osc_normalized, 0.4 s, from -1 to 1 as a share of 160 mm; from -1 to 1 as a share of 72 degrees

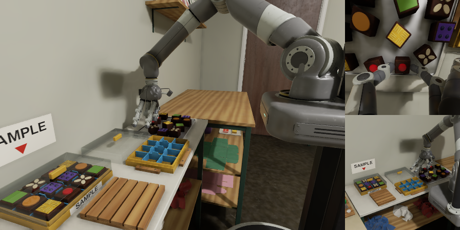R 631 -172 43, 0 4 -100, -2 100 4, 38, tips 0 -32 176, 30 124 158, 0 29 178, -30 122 159. Camera 241 657 336, 31 -91 -28, -95 -32 0

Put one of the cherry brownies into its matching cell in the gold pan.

[-0.001, -0.002, 0.131, 0.000, 0.000, 0.000, 0.72, 0.000, 0.007, 0.000, 0.000, -0.038, 0.030, 0.000, -0.007, 0.003, 0.000, -0.054, 0.042]
